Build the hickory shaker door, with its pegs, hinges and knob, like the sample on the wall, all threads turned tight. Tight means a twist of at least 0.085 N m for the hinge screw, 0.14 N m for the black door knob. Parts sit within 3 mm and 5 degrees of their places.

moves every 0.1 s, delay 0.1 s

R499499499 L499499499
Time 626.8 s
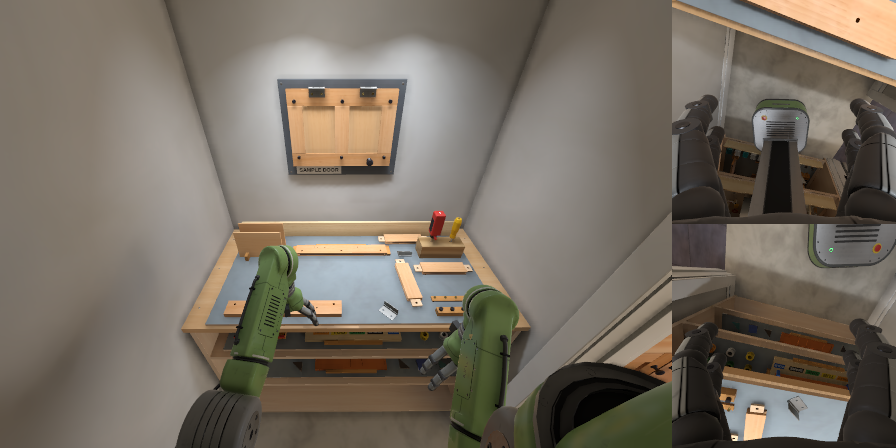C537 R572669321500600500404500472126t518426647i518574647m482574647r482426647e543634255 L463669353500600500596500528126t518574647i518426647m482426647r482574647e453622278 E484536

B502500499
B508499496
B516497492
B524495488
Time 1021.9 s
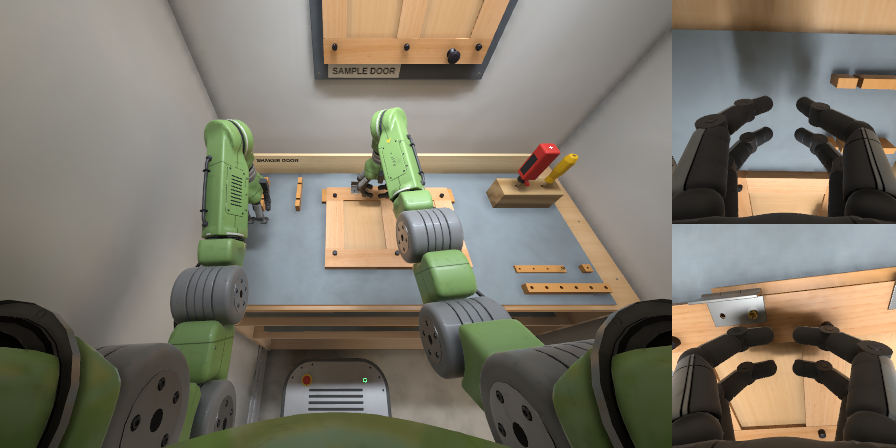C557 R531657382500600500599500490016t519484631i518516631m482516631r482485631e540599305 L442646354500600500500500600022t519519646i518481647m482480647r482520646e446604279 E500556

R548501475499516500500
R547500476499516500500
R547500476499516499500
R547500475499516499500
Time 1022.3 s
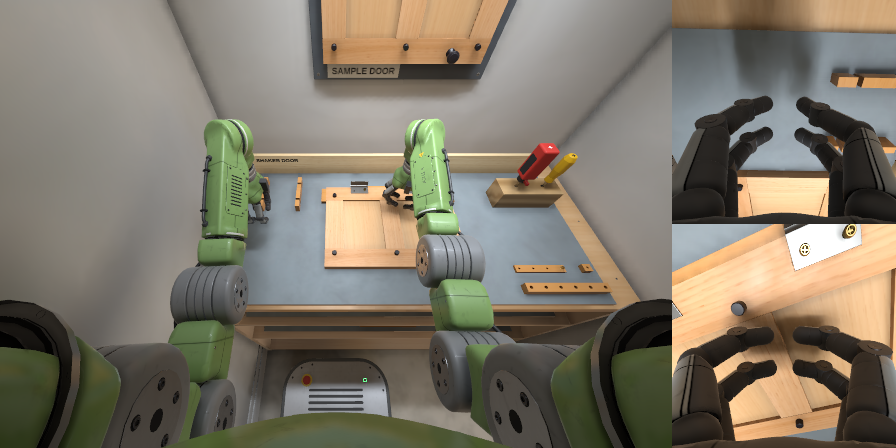C557 R551658372499600500594501466016t519484631i518516631m482516631r482485631e549605295 L442646354500600500500500600022t519519646i518481647m482480647r482520646e446604280 E500556

R547500475499516499500
R546500475500516500500
R546500476500516500500
R546500476499516499500
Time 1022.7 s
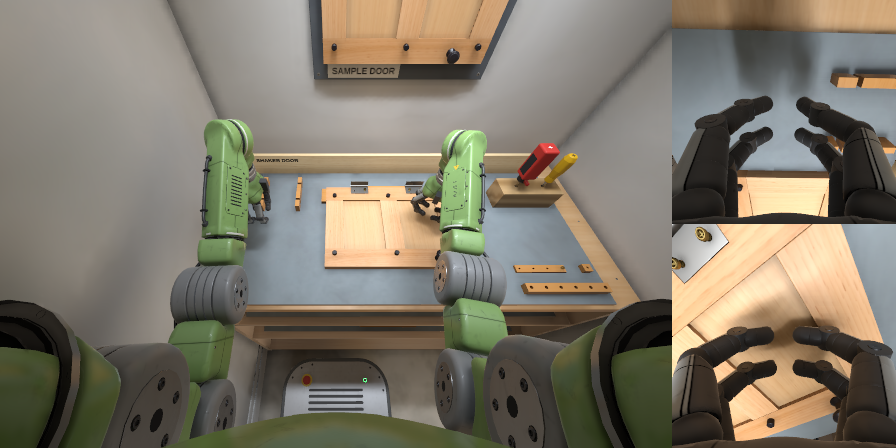C557 R572658362499600501583501445016t519484631i518516631m482516631r482485631e556608287 L442646354500600500500500600022t519519646i518481647m482480647r482520646e446604280 E500556

R546500476499516499500
R546500476499516500500
R546500476500515500500
R546500476500515499500
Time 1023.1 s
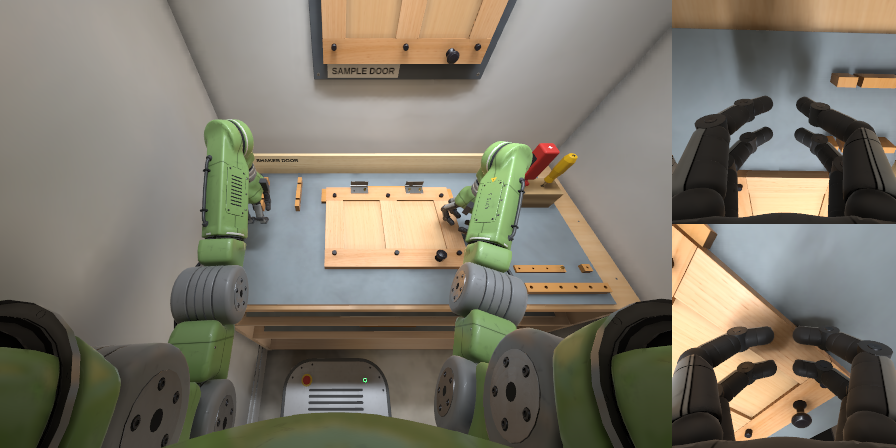C557 R592658352499600500567501426016t519484631i518516631m482516631r482485631e564609281 L442646354500600500500500600022t519519646i518481647m482480647r482520646e446604280 E500556

R545500476499516499500
R545499476499516499500
R546499476500515499500
R545500476500516499500
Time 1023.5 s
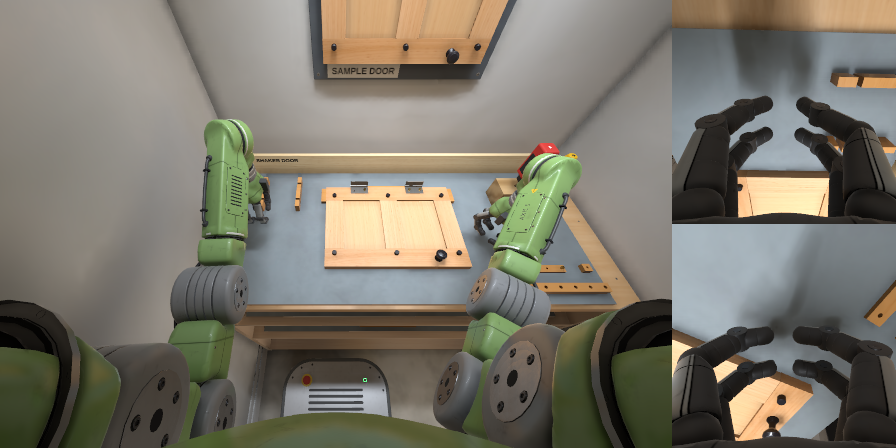C557 R613658342499600500548500412016t519484631i518516631m482516631r482485631e571609278 L442646354500600500500500600022t519519646i518481647m482480647r482520646e446604280 E500556

R545499476500516499500
R545499475500515500500
R545499476500515500500
R545499476500516499500
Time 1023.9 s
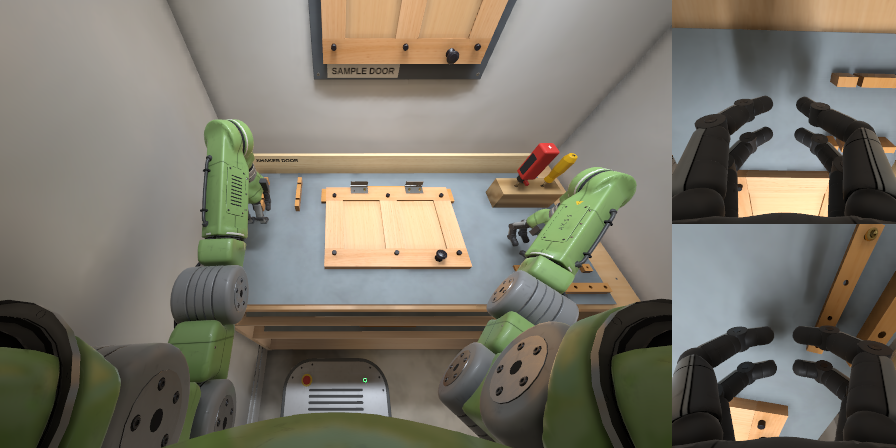C557 R630658333499600500529500404016t519484631i518516631m482516631r482485631e580608276 L442646354500600500500500600022t519519646i518481647m482480647r482520646e445604280 E500556

R542499477500515499500
R536500480500513499500
R523504487500508499500
R510508494500504499500
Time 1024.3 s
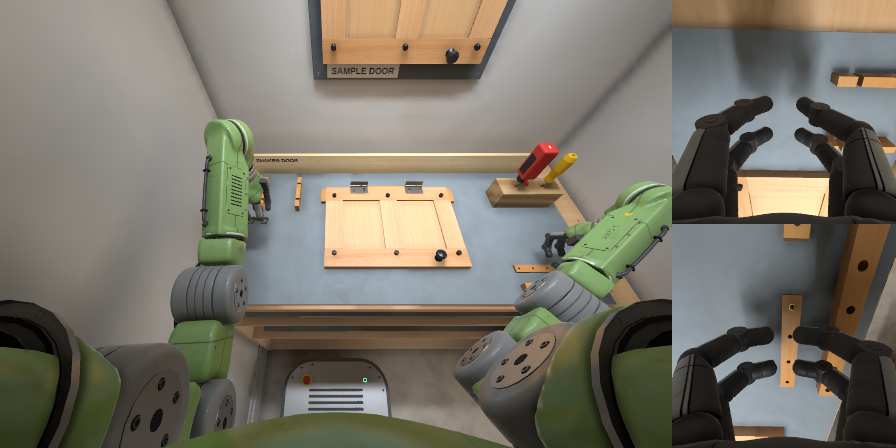C557 R651659322499600500504500400016t519484631i518516631m482516631r482485631e591606275 L442646354500600500500500600022t519519646i518481647m482480647r482520646e445604280 E500556

R502506498
R500501499500500499500
hold
hold
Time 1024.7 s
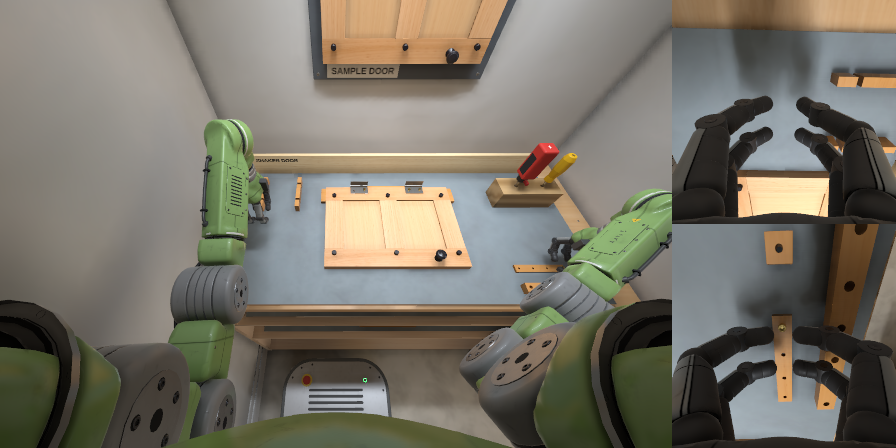C557 R654661321499600500500500400016t519484631i518516631m482516631r482485631e593606275 L442646354500600500500500600022t519519646i518481647m482480647r482520646e445604280 E500556

hold
hold
R498498500
R497498500
hold
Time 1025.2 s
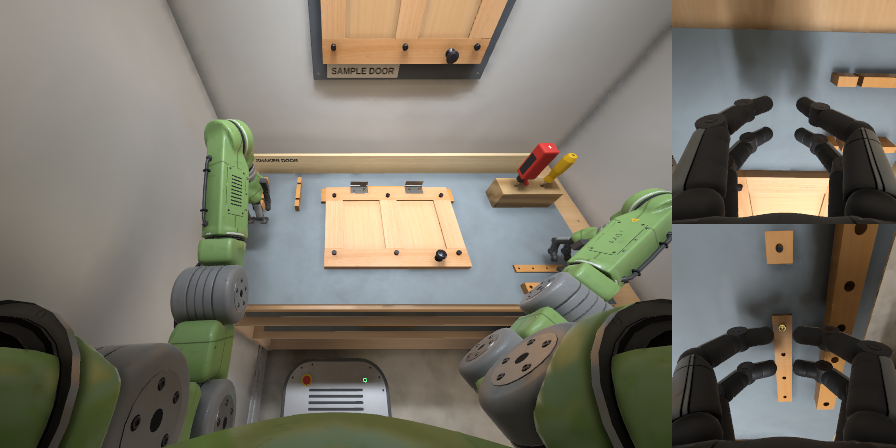C557 R654661321500600500500500400016t519484631i518516631m482516631r482485631e592607275 L442646354500600500500500600022t519519646i518481647m482480647r482520646e445604280 E500556

hold
hold
R498504500
R497509500
R498510500
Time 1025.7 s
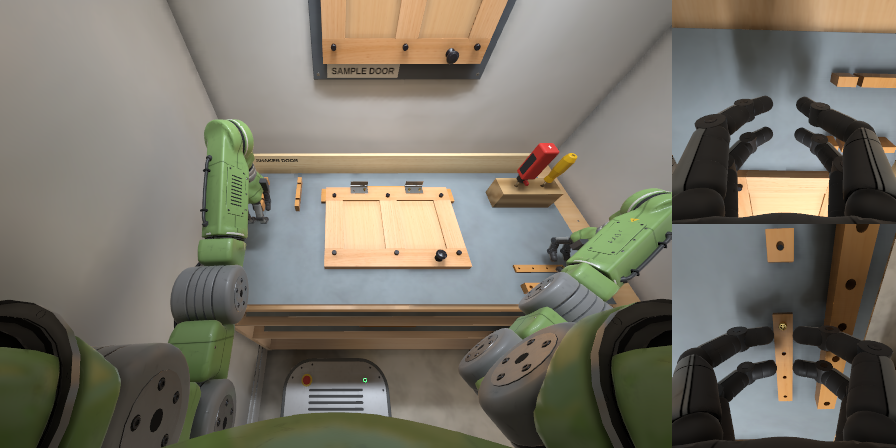C557 R654662321500600500500500400016t519484631i518516631m482516631r482485631e592607275 L442646355500600500500500600022t519519646i518481647m482480647r482520646e445604280 E500556

R499507500
R499504499
hold
hold
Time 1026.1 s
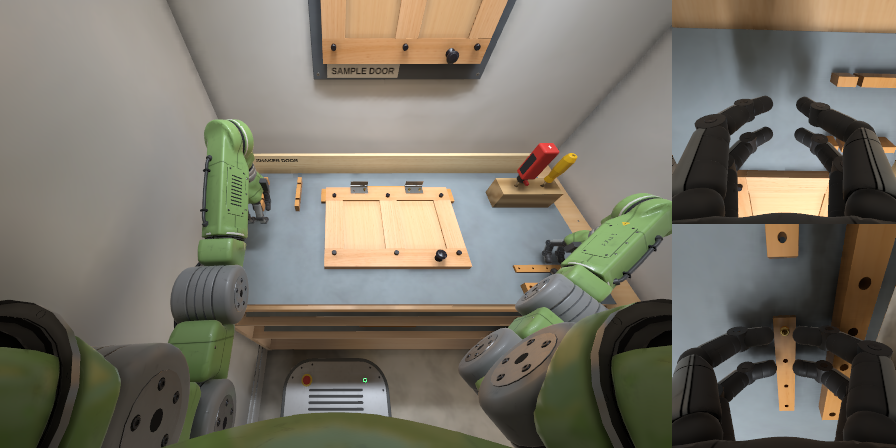C557 R654666321500600500500500400016t519484631i518516631m482516631r482485631e592609275 L442646354500600500500500600022t519519646i518481647m482480647r482520646e445604280 E500556

Rt499503500i500497500m500497500r500503500
Rt499505500i500495500m500495500r500505500
Ri500495500r500505500
Rt500504500i500495500m500495500r500505500
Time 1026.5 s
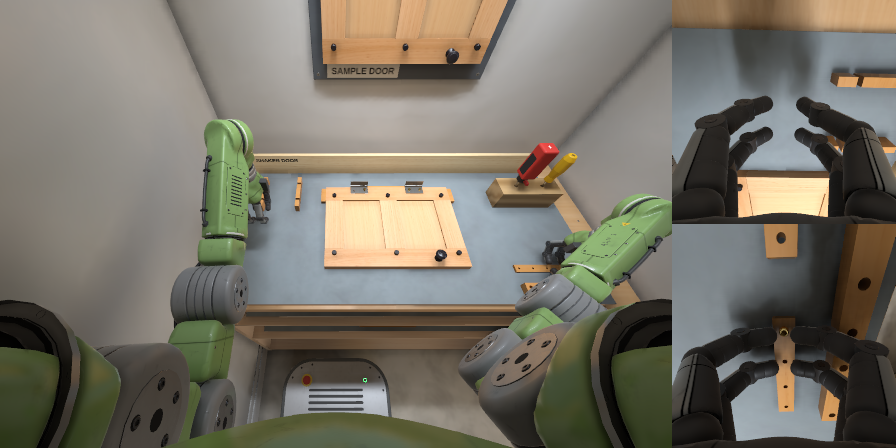C557 R654666321500600500500500400009t518488631i518513631m482513631r482488631e592609275 L442646354500600500500500600022t519519646i518481647m482480647r482520646e445604280 E500556

Rt500503500i500495500m500495500r500505500
Rt500503500i500495500m500495500r500505500
Rt500499500i500500499m500495500r500505500
Rt500501499i500497498m500499499r500502499
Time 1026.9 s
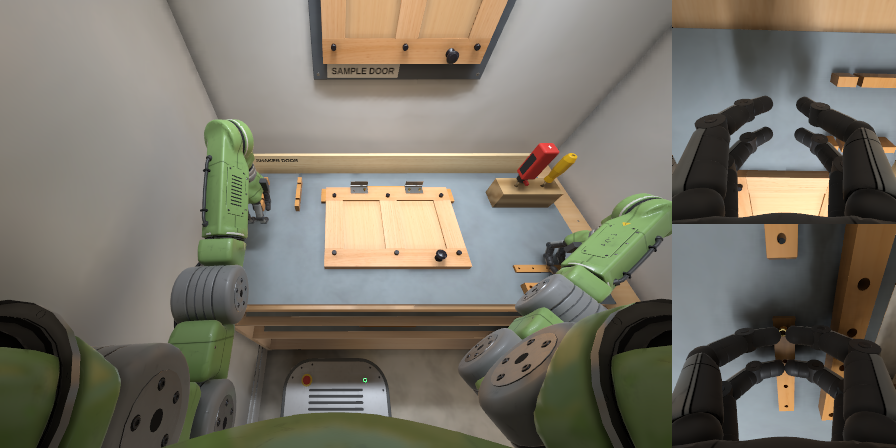C557 R654666321500600500500500400003t518490631i518509632m482508631r482493631e592609275 L442646355500600500500500600022t519519646i518481647m482480647r482520646e445604280 E500556

Rt500503497i500494496m500496497r500504496
hold
Rt500504498i500494497m500495497r500504497
hold
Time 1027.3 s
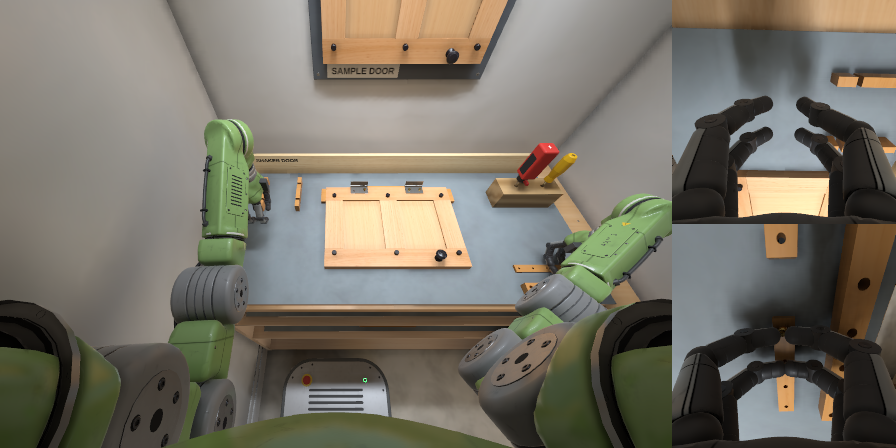C557 R654666321500600500500500400003t518490630i518509630m482507630r482494629e592609275 L442646355500600500500500600022t519519646i518481647m482480647r482520646e445604280 E500556

Rm500496498
hold
hold
R499494499e500495501
R498489500e499492501 Le500500501
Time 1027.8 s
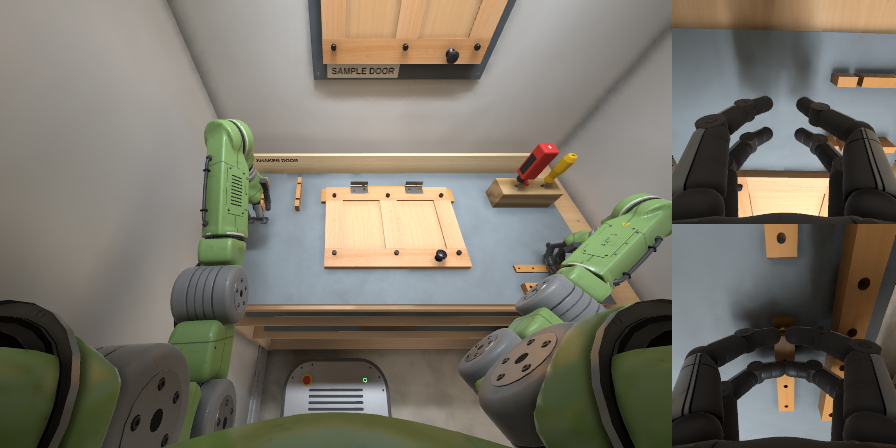C557 R654666321500600500500500400003t518490631i518509631m482506630r482494629e592609275 L442646355500600500500500600022t519519646i518481647m482480647r482520646e445604280 E500556

R492485502500498500500
R483485506500496500500
R469488513500493500500
R456495518500490500500
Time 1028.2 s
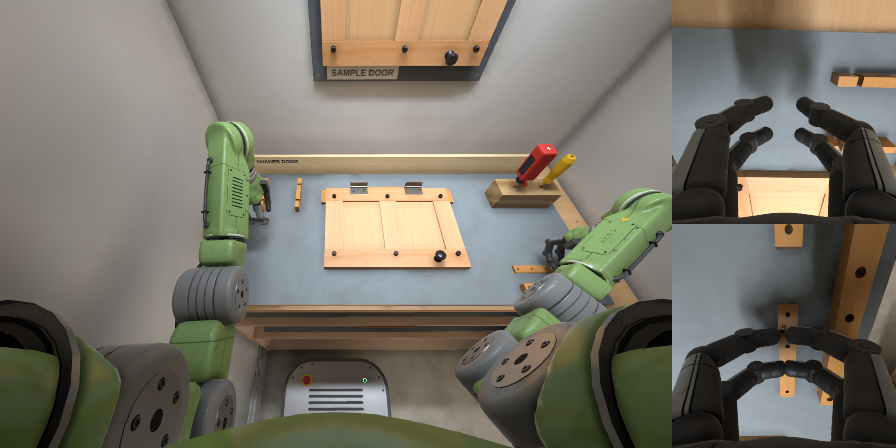C557 R650662323500600500503500400003t518490631i518509631m482506630r482494629e590607275 L442647354500600500500500600022t519519646i518481647m482480647r482520646e445605280 E500556

R451498521500489500500
R450498522500488500500
R451498521500488500500
R451498521500489501500
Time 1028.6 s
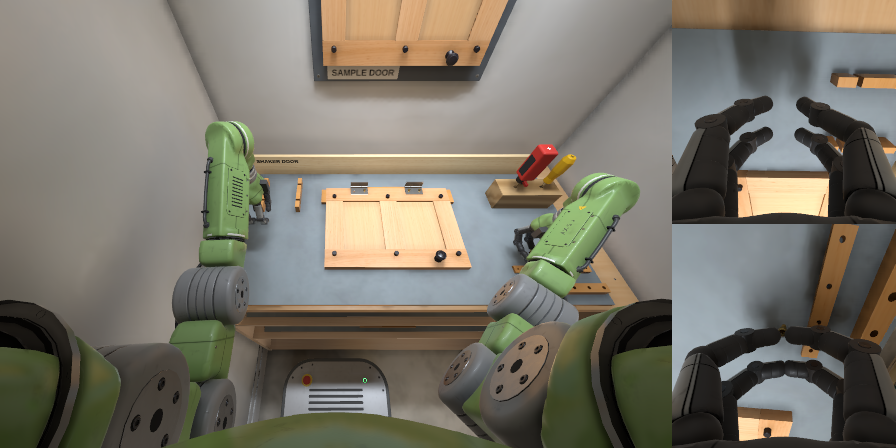C557 R631660332501600500520500402003t518490631i518509631m482506630r482494629e578610276 L442647354500600500500500600022t519519646i518481647m482480647r482520646e446605280 E500556

R451498521500489501500
R451498521500488501500
R450498521500488501500
R450498521500488501500
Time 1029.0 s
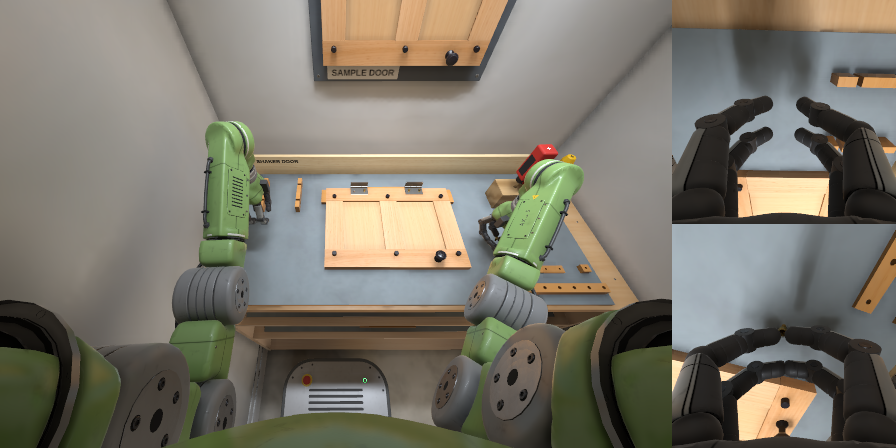C557 R609660341501600500537500407003t518490631i518509631m482506630r482494629e569612277 L442647354500600500500500600022t519519646i518481647m482480647r482520646e446605280 E500556

R451498521500488500500
R451498521500489500500
R451498521501489501500
R451498521501488501500
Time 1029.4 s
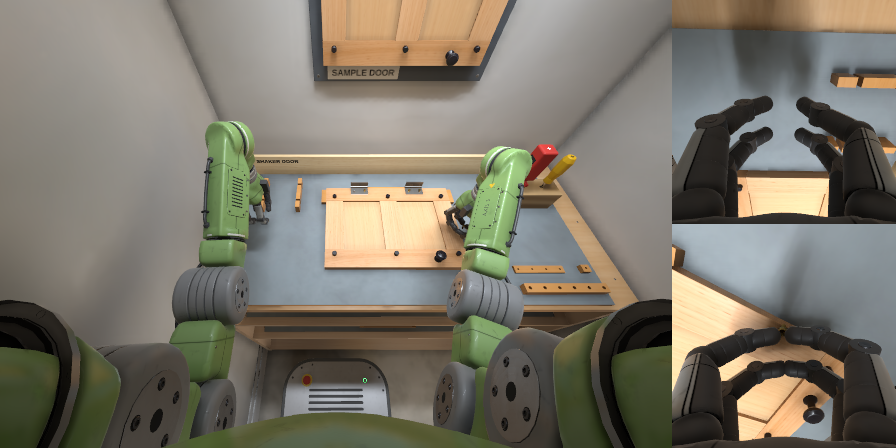C557 R588659351501600499553499415003t518490631i518509631m482506630r482494629e561612280 L442647354500600500500500600022t519519646i518481647m482480647r482520646e446605280 E500556

R451498522500488501500
R451498521500489501500
R451498521501489500500
R451498521501488500500
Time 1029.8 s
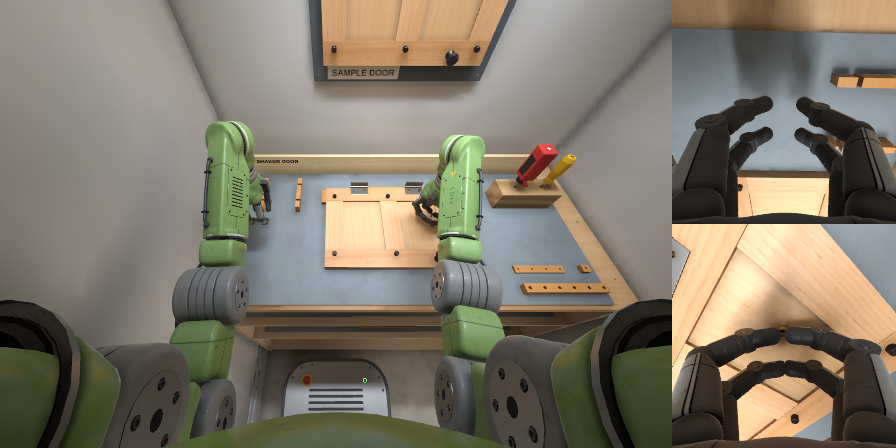C557 R566659361500600499567499426003t518490631i518509631m482506630r482494629e554610286 L442647354500600500500500600022t519519646i518481647m482480647r482520646e446605280 E500556

R451498521500488501500
R451497521500489501500
R451497521501489501500
R452498521501488501500
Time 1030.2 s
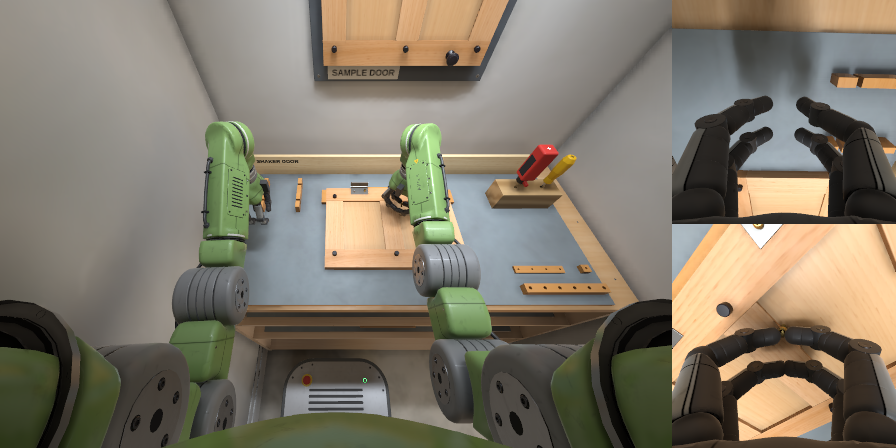C557 R547658369501600499578499437003t518490631i518509631m482506630r482494629e546607294 L442647354500600500500500600022t519519646i518481647m482480647r482520646e446605280 E500556

R452498521501488500500
R452498521501489500500
R455498520501489501500
R460498518501490501500
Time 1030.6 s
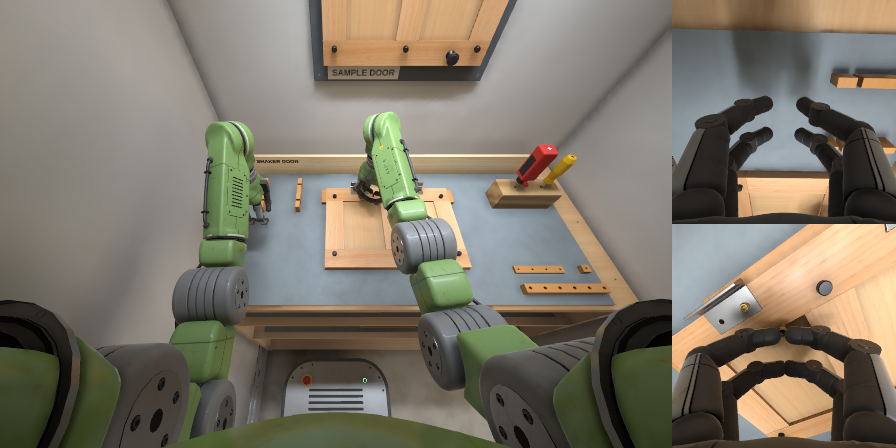C557 R523658380501600499588499453003t518490631i518509631m482506630r482494629e536601304 L442647354500600500500500600022t519519646i518481647m482480647r482520646e446605279 E500556

R474503511501494501500t500505497i500494498
R488508505501497501500
R497506501
hold
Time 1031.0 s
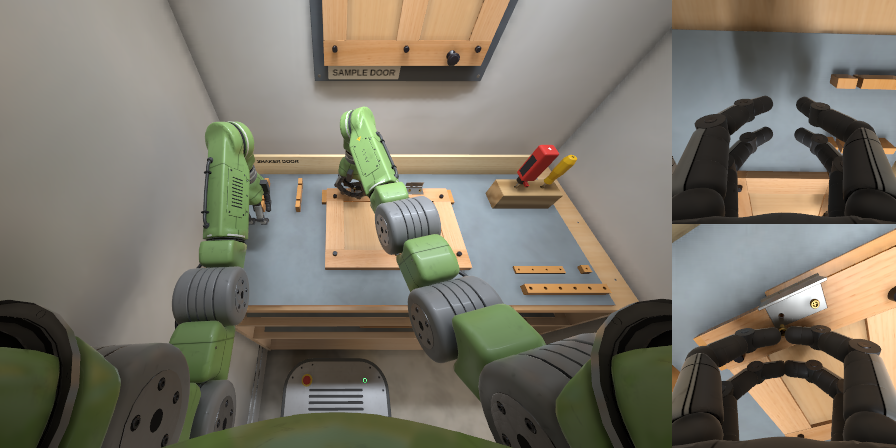C557 R511660385501600499593499463003t518490630i518509632m482506630r482494629e530596310 L442647354500600500500500600022t519519646i518481647m482480647r482520646e446605279 E500556

R502500498
hold
R502500499
R504500502
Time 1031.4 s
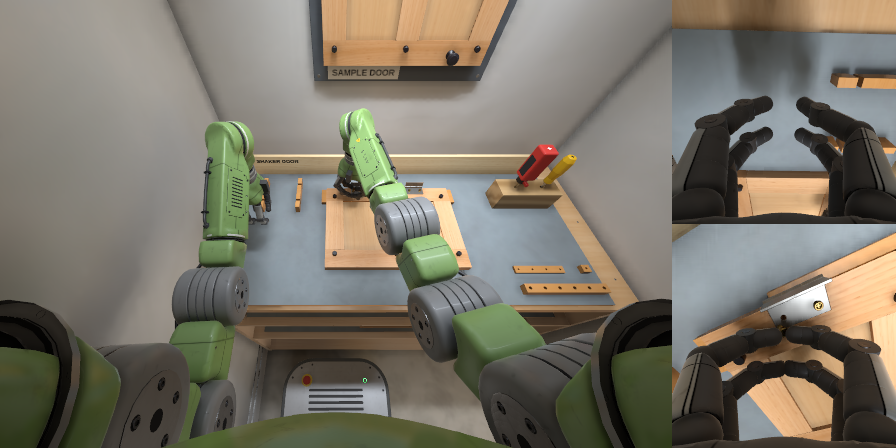C557 R510660385500600500593500463002t518491630i518510632m482506630r482494629e529597310 L442647354500600500500500600022t519519646i518481647m482480647r482520646e446605279 E500556

R506501503t500502499i500492495
R505502501
R503502499
R501503498
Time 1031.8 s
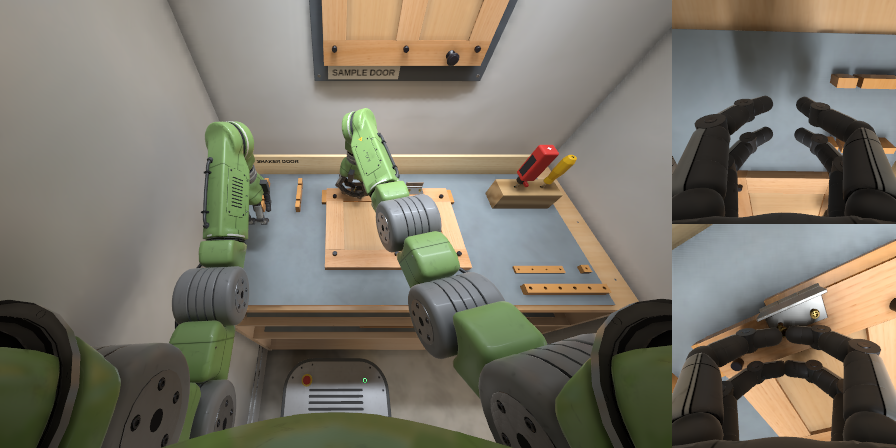C557 R512661387500600500593500463002t518491630i518510632m482506630r482494629e530596311 L442647354500600500500500600022t519519646i518481647m482480647r482520646e446605279 E500556

R501503499
R501502499
R501502498
hold
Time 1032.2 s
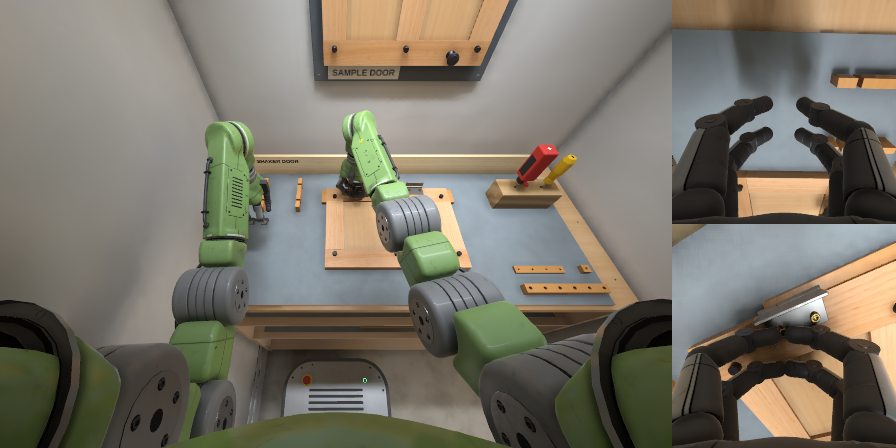C557 R512662387500600500593500463003t518490630i518509632m482506630r482494629e530597312 L442647354500600500500500600022t519519646i518481647m482480647r482520646e446605279 E500556

hold
hold
hold
hold
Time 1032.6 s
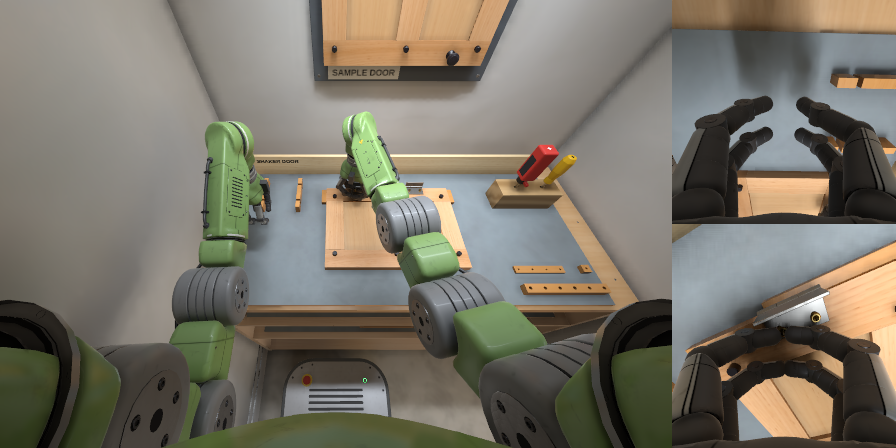C557 R512663387500600500593500463003t518490630i518509632m482506630r482494629e530597311 L442647354500600500500500600022t519519646i518481647m482480647r482520646e446605279 E500556

R502500498
hold
hold
hold
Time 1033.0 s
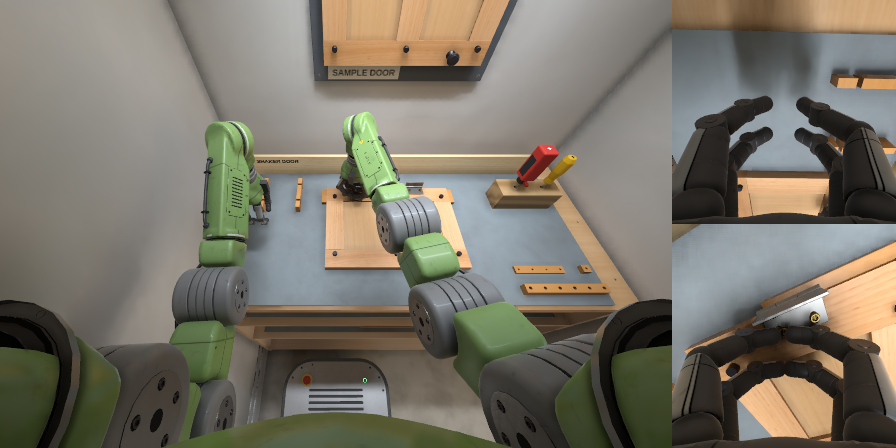C557 R512663387500600500593500463003t518490630i518509632m482506630r482494629e530597311 L442647354500600500500500600022t519519646i518481647m482480647r482520646e446605279 E500556

hold
hold
R499500499
hold
R498500499
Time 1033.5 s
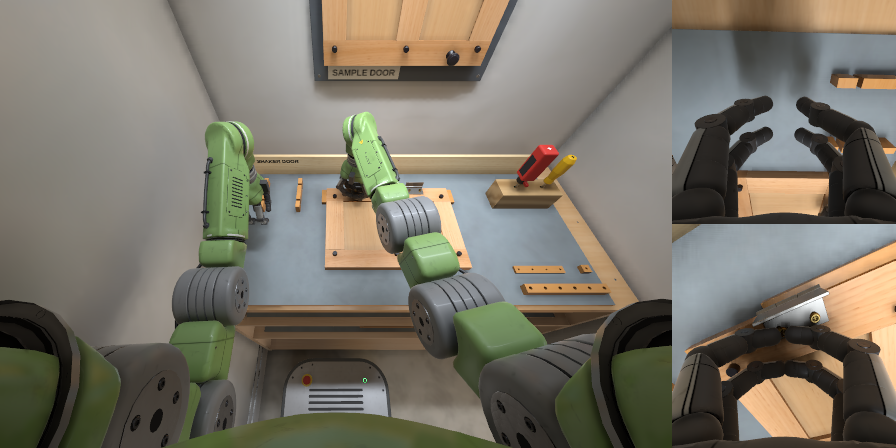C557 R512663387500600500593500463003t518490630i518509632m482506630r482494629e530597311 L442647354500600500500500600022t519519646i518481647m482480647r482520646e446605279 E500556

R499500499
hold
hold
Rt500502499i500496498m500498499r500502499
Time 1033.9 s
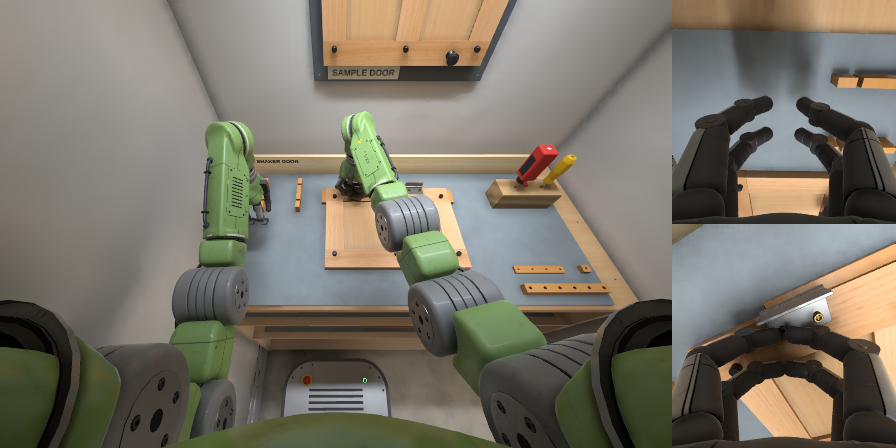C557 R511663387500600500593500463003t518490631i518509631m482506630r482494629e530597312 L442647354500600500500500600022t519519646i518481647m482480647r482520646e446605280 E500556

Rt500501500i500500501m500499500r500501500
Rt500499500i500501500m500501500r500499500
Rt500498500i500502500m500502500r500498500
Rt500497500i500503500m500503500r500498500
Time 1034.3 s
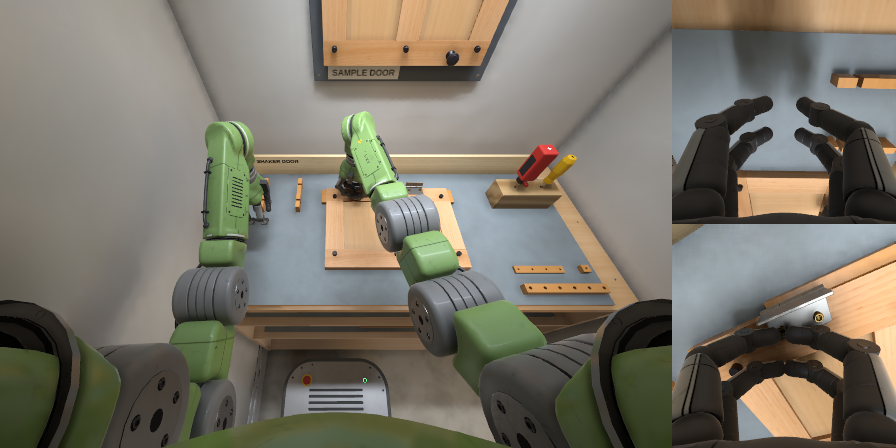C557 R511663387500600500593500463003t518490631i518509632m482507630r482493630e530597312 L442647354500600500500500600022t519519646i518481647m482480647r482520646e446605280 E500556

Rt500497500i500504500m500503500r500497500
Rt500494500i500506500m500507500r500493500
Rt500497500i500505499r500493500
hold
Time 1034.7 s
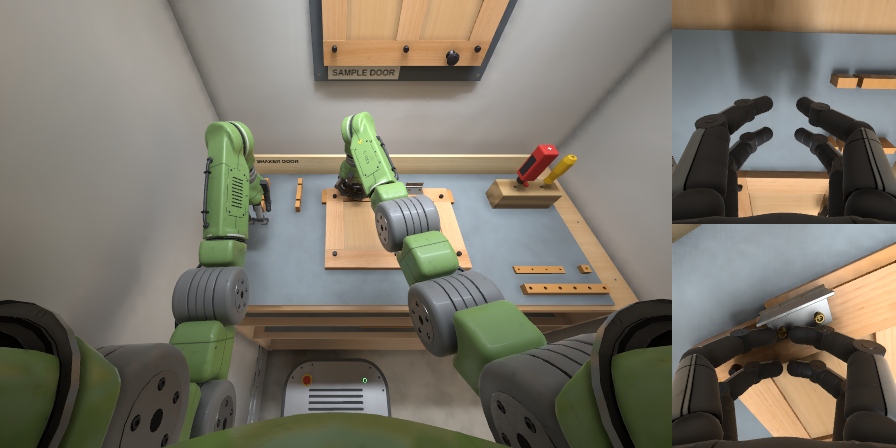C557 R511663387500600500593500463012t518485631i518513632m482511630r482490630e530597312 L442647354500600500500500600022t519519646i518481647m482480647r482520646e446605279 E500556

Rm500502501
hold
hold
hold
R501491498
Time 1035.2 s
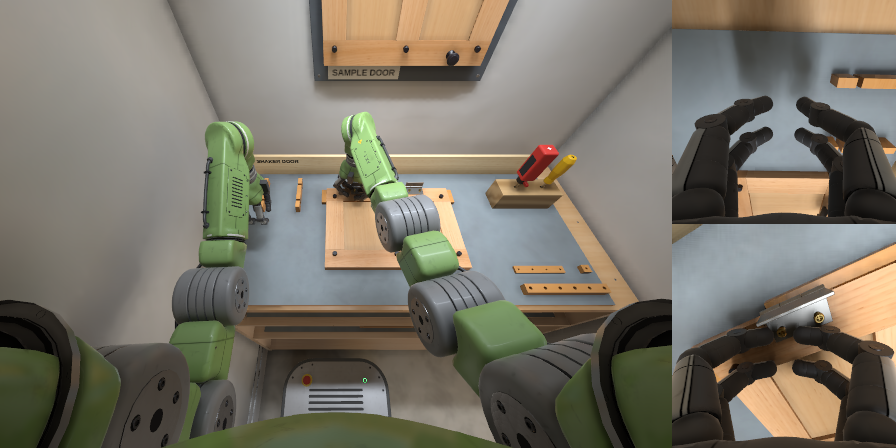C557 R511663387500600500593500463016t518484631i518516631m482516631r482485630e530597312 L442647354500600500500500600022t519519646i518481647m482480647r482520646e446605279 E500556

R501483498
R500479498
R500478498
R501477499
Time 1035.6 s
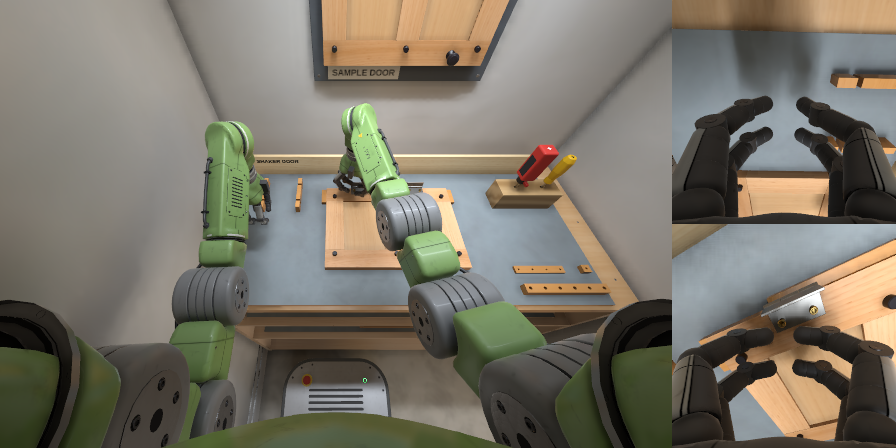C557 R511656387500600500593500463017t518484631i518516631m482516631r482485630e530595311 L442647354500600500500500600022t519519646i518481647m482480647r482520646e446605279 E500556

R501480499
R501488499
hold
hold
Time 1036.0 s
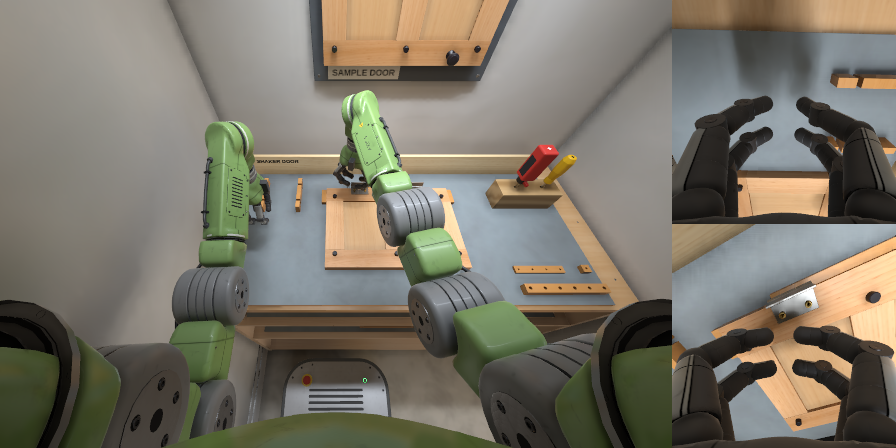C557 R511650387500600500593500463017t518484631i518516631m482516631r482485630e530591312 L442647354500600500500500600022t519519646i518481647m482480647r482520646e446605279 E500556

Rm500501500r500499501
Rt500494506i500506506m500507506r500493507
R500499498t500477515i500524515m500525515r500475516
Rt500456517i500539517m500539517r500461517
Rt501455509i500545509m500545509r500455509
Rt501469501i500531502m500531502
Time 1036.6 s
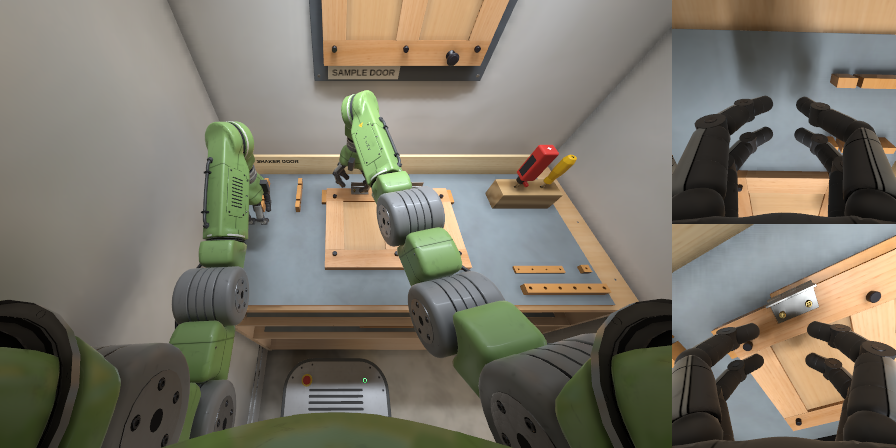C557 R511650387500600500593500463045t518469642i518530642m482531642r482470643e530591312 L442647354500600500500500600022t519519646i518481647m482480647r482520646e446605279 E500556

Rt500483498i500521498m500521498r500479498
Rr500490498
Rm500505499
R502499498t500505500i500497500m500498500r500502500
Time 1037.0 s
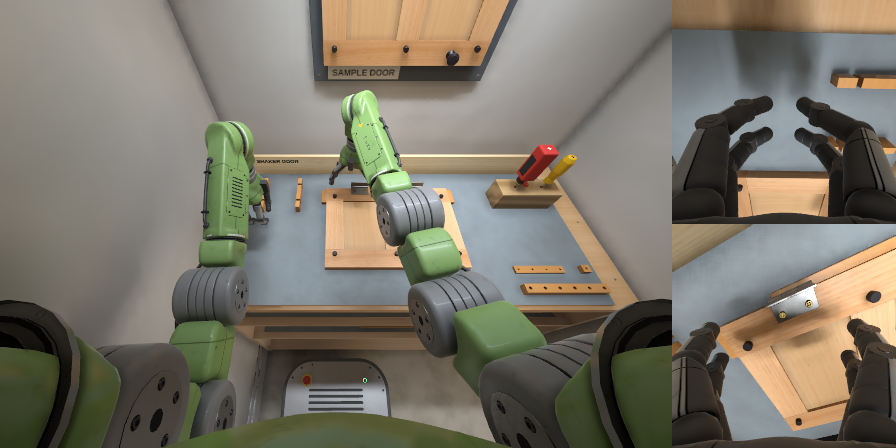C557 R511650387500600500593500463126t518427647i518573647m482573647r482427647e530591312 L442647354500600500500500600022t519519646i518481647m482480647r482520646e446605279 E500556

R507496497500503500500t500512500i500490500m500491500r500508500
R513493496500507500500t500512500i500488500m500489500r500512500
R520490495499512501500t500509499i500489499m500490499r500511499
R526488494499515502500t500506499i500489499m500490499r500510499
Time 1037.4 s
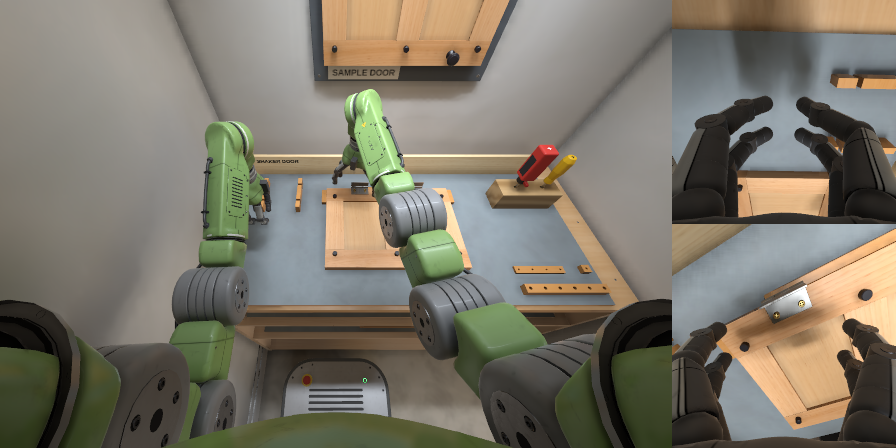C557 R514649386500600500591500458112t518437647i518565647m482565647r482435647e531592311 L442647354500600500500500600022t519519646i518481647m482480647r482520646e446605279 E500556

R530486494499517501500t500505500i500489500m500489500r500511500
R530486493498518501500t500505500i500488500m500488500r500512500
R530485493498518501500t500506500i500487500m500488500r500512500
R531485494498518501500t500507500i500488500m500489500r500512500
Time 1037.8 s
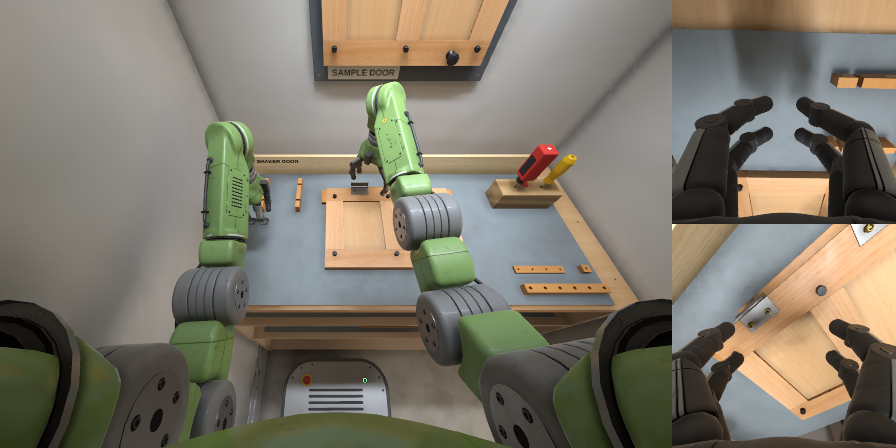C557 R526643384498600498578501437091t518444647i518551647m482552647r482448647e538592309 L442647354500600500500500600022t519519646i518481647m482480647r482520646e446605279 E500556

R531486493498518501500t500508500i500495500m500495500r500505500
R530485493498518502500t500508500i500496500m500495500r500505500
R530485493498518502500t500509500m500496500r500503500
R531485493499518501500t500498500i500496500m500497500r500503500
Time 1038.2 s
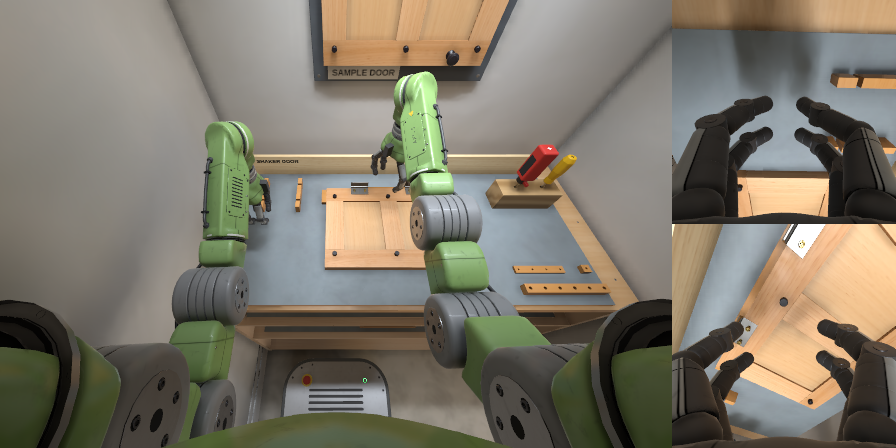C557 R539637382494600497557501418071t518454647i518541647m482543647r482458647e545590308 L442647354500600500500500600022t519519646i518481647m482480647r482520646e446605279 E500556

R531486493499518501500t500503500i500490499m500490499r500510499
R530485493499518502500t500504500i500499500m500499500r500501500
R530485493499518502500i500497500m500496500r500504500
R531486493499518502500i500505501m500503501r500496501
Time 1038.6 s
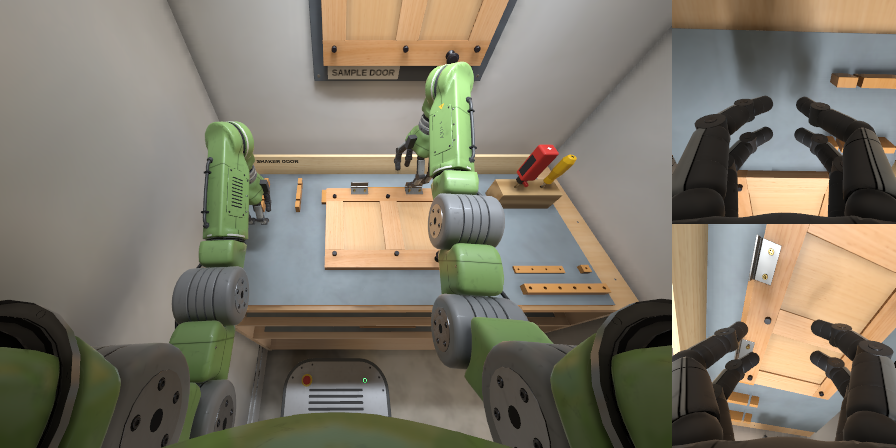C557 R551632380491600498536501407062t518457647i518535646m482537646r482464646e552588306 L442647354500600500500500600022t519519646i518481647m482480647r482520646e446605279 E500556

R531486493499518502500m500502500r500497500
R530485493500518502500i500503500
R529485493500518502500
R530485493499518502500
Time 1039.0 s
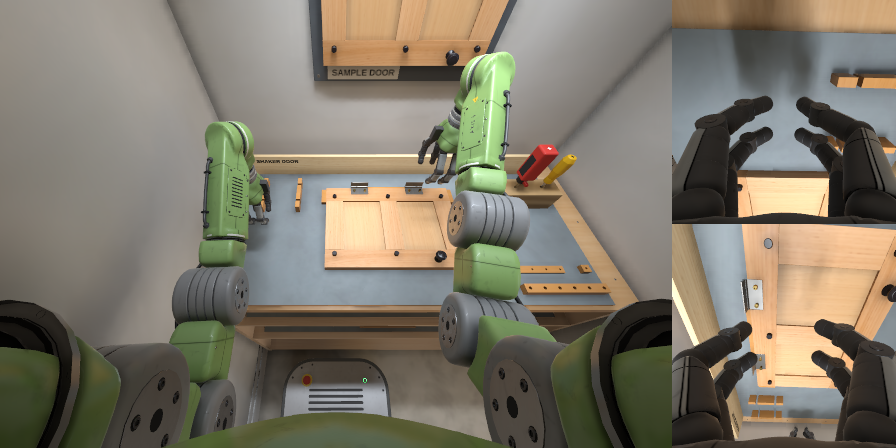C557 R566625377487599500505501400062t518461647i518539647m482538647r482462647e559586305 L442647354500600500500500600022t519519646i518481647m482480647r482520646e446605279 E500556

R530485493500518502500
R529486493500518501500
R529485493500518501500
R530485493501517502500
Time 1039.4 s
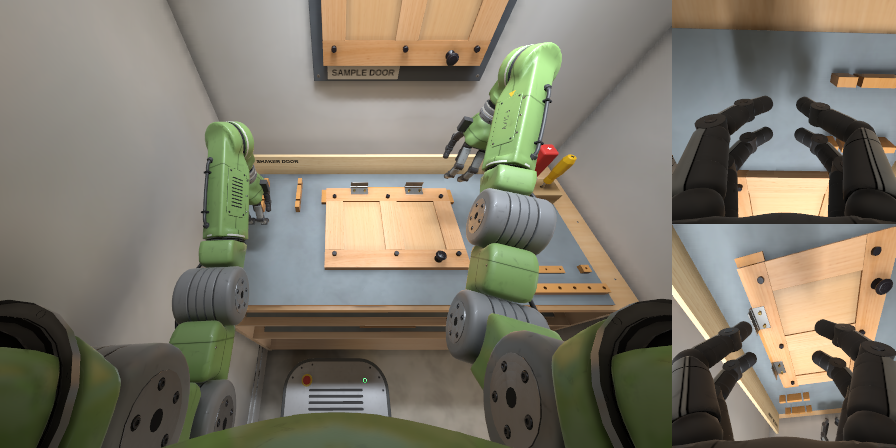C557 R579619375485599504477500403062t518461647i518539647m482539647r482461646e566583303 L442647354500600500500500600022t519519646i518481647m482480647r482520646e446605279 E500556

R530485492501518502500
R530485492501518501500
R529485493501518501500
R529487494501518502500
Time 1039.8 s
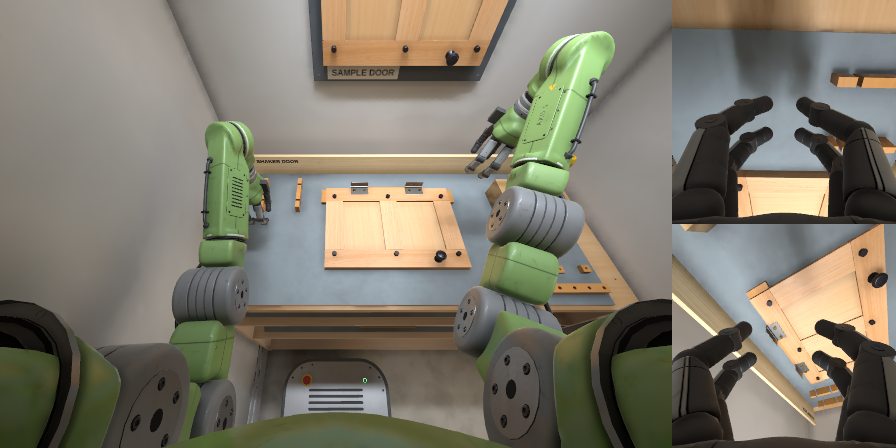C557 R590613373483598509455500411062t518461647i518539647m482539647r482461646e573581301 L442647354500600500500500600022t519519646i518481647m482480647r482520646e446605279 E500556

R529489496501518502500
R530491498501518501500
R529495500502518501500
R529497502502518501500
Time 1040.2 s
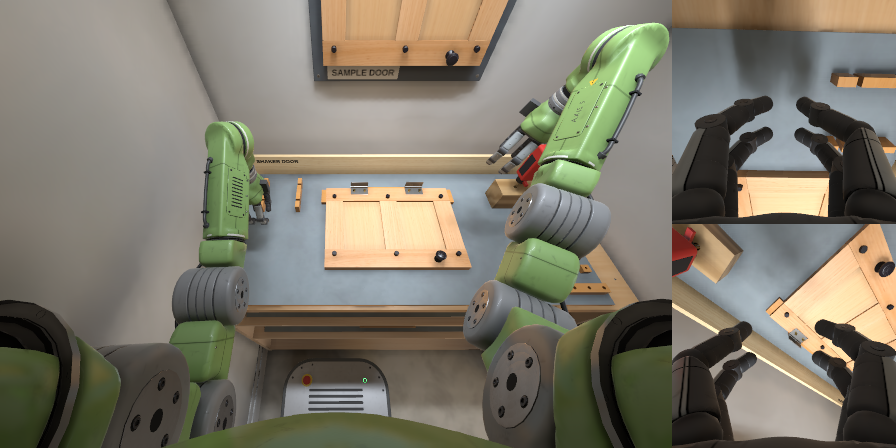C557 R606608372484598515430500429062t518461647i518539647m482539647r482461646e581579301 L442647354500600500500500600022t519519646i518481647m482480647r482520646e445605280 E500556

R529499503502518501500
R529499503502518500500
R529499503502518500500
R528498504502518500500
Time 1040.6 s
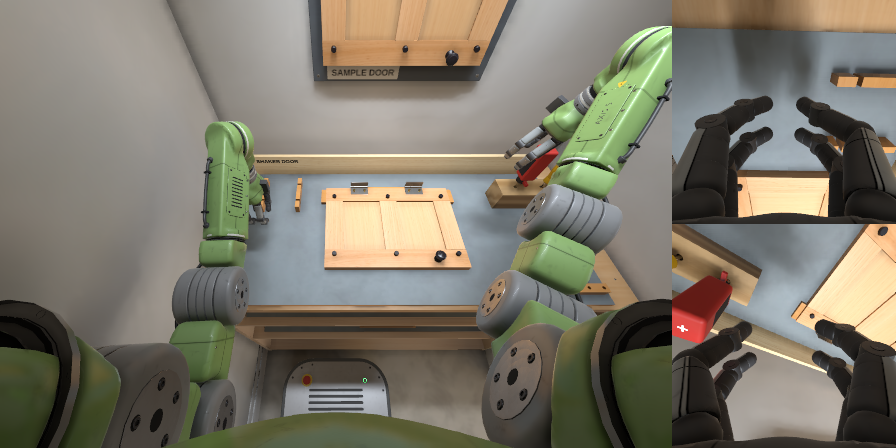C557 R619608374488597521413500451062t518461647i518539647m482539647r482461646e588583303 L442647354500600500500500600022t519519646i518481647m482480647r482520646e445605280 E500556

R528498503502518500500
R528498503503518500500
R528498503503518500500
R527498503503517500500
